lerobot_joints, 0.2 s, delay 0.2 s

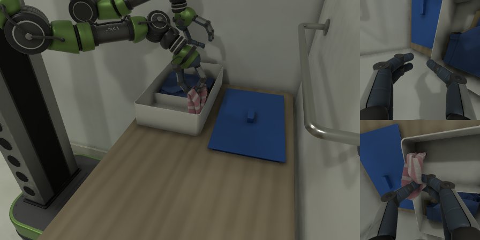R joints -44 18 72 -43 -54 -122, 559 128 130, 24 1 -97, -97 -2 -24, 0, tips 0 -7 143, 12 4 146, -12 6 146. L joints 22 -2 113 3 -104 -19, 533 358 221, 74 2 -67, -67 -2 -74, 27, tips 0 22 145, 12 -21 146, -12 -22 146. Torso joints 690. Base. Camera 785 -626 574, -28 76 -58, 94 34 -1
{"right_j1.pos": -44.3, "right_j2.pos": 18.0, "right_j3.pos": 72.1, "right_j4.pos": -43.2, "right_j5.pos": -53.7, "right_j6.pos": -122.1, "right_grip.pos": 0, "right_thumb_x.pos": 0.0, "right_thumb_y.pos": -6.8, "right_thumb_z.pos": 143.2, "right_index_x.pos": 11.5, "right_index_y.pos": 3.7, "right_index_z.pos": 146.3, "right_middle_x.pos": -11.5, "right_middle_y.pos": 5.9, "right_middle_z.pos": 146.0, "left_j1.pos": 21.9, "left_j2.pos": -1.9, "left_j3.pos": 113.0, "left_j4.pos": 3.0, "left_j5.pos": -103.8, "left_j6.pos": -19.4, "left_grip.pos": 21, "left_thumb_x.pos": 0.0, "left_thumb_y.pos": 22.5, "left_thumb_z.pos": 145.4, "left_index_x.pos": 11.5, "left_index_y.pos": -20.9, "left_index_z.pos": 146.5, "left_middle_x.pos": -11.5, "left_middle_y.pos": -21.7, "left_middle_z.pos": 146.5, "t1.pos": 689.8, "forward.pos": 0.0, "left.pos": 0.0, "turn_left.pos": 0.0}

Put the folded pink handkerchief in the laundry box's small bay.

{"right_j1.pos": -44.0, "right_j2.pos": 18.8, "right_j3.pos": 69.1, "right_j4.pos": -44.3, "right_j5.pos": -51.8, "right_j6.pos": -120.4, "right_grip.pos": 0, "right_thumb_x.pos": 0.0, "right_thumb_y.pos": 22.5, "right_thumb_z.pos": 123.3, "right_index_x.pos": 11.5, "right_index_y.pos": -22.5, "right_index_z.pos": 130.1, "right_middle_x.pos": -11.5, "right_middle_y.pos": -19.7, "right_middle_z.pos": 130.7, "left_j1.pos": 21.9, "left_j2.pos": -1.9, "left_j3.pos": 113.0, "left_j4.pos": 3.0, "left_j5.pos": -103.8, "left_j6.pos": -19.4, "left_grip.pos": 21, "left_thumb_x.pos": 0.0, "left_thumb_y.pos": 22.2, "left_thumb_z.pos": 145.3, "left_index_x.pos": 11.5, "left_index_y.pos": -20.7, "left_index_z.pos": 147.0, "left_middle_x.pos": -11.5, "left_middle_y.pos": -21.4, "left_middle_z.pos": 146.4, "t1.pos": 689.8, "forward.pos": 0.0, "left.pos": -0.1, "turn_left.pos": 0.0}
